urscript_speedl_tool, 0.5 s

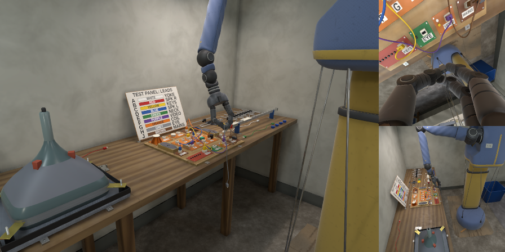R 188 352 1170, 32 91 -26, 93 -25 28, 0, tips 0 -11 175, 15 17 179, -15 -1 173. Base. Camera 1232, 0 29 96, 100 0 0

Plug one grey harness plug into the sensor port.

speedl(in_tool([0.113, -0.085, 0.038, -0.14, 0.17, -0.06]), a=5)
rq_move(255)
set_thumb([0.000, 0.000, 0.000])
set_index([0.000, 0.000, 0.000])
set_middle([0.000, 0.000, 0.000])
set_base([0.000, 0.000, -0.002])
